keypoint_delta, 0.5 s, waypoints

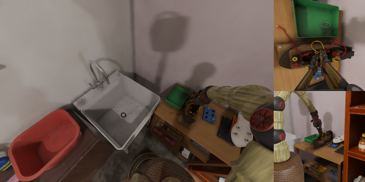R 485 716 394, 22 94 27, 59 -35 73, 5. Base. Head 39 54. Camera 841, 0 81 59, 100 0 0

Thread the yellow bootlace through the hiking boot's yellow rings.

R505491495502500502497503495 B500500500 E500500
